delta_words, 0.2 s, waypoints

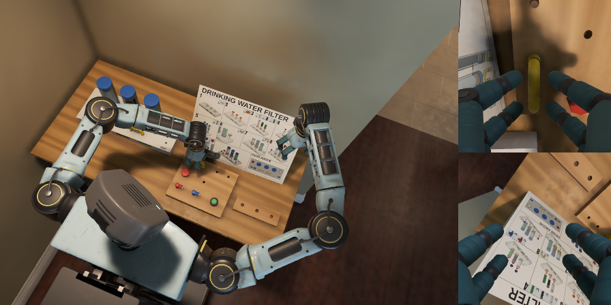R 290 1013 483, 0 100 0, -95 0 -32, 60, tips 19 -38 131, 19 38 131, -19 38 131, -19 -38 131. L -31 1258 539, 0 100 0, -39 0 -92, 24, tips 19 20 131, 19 -20 131, -19 -20 131, -19 20 131. Base. Camera 1322, 7 91 42, 100 -8 0

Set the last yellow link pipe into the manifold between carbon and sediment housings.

R right 0 tipaway 0 close 1t500500500i500500500m500500500r500499500 L down 3 tipaway 0 close 1i500500500m500499500r500500500 B500500500
